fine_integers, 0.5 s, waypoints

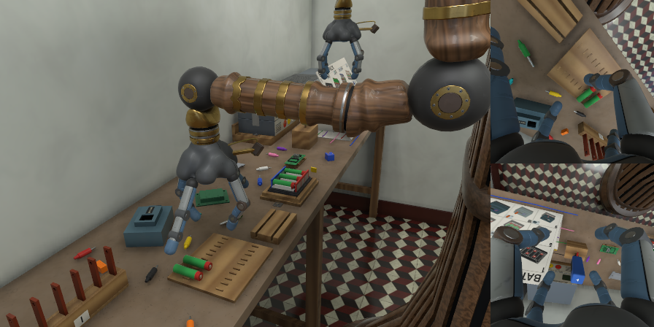R 398 -549 278, 0 0 -100, 53 85 0, 121, tips 0 -70 179, 70 0 179, 0 70 179, -70 0 179. L 452 242 93, 0 -1 -100, -100 0 0, 70, tips 0 44 179, 146 0 158, 0 -45 179, -143 0 160. Base. Camera 34 820 513, 46 -80 -39, -88 -47 -5
39847,-54932,27769,-8735,-30173,-33,12073,0,-7045,17893,7032,1,17920,-10,6988,17908,-7014,3,17896,45212,24151,9306,22204,-22190,109,6973,0,4445,17918,14558,0,15794,15,-4488,17905,-14340,-2,15994,0,0,0

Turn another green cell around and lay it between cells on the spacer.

39843,-54943,27755,-8733,-30170,-28,12106,0,-7092,17844,7023,1,17928,-10,7023,17911,-6981,3,17857,45818,30429,7108,22271,-22203,22,6974,0,4373,17908,14574,0,15829,14,-4557,17874,-14655,-2,15703,9,-5,-1
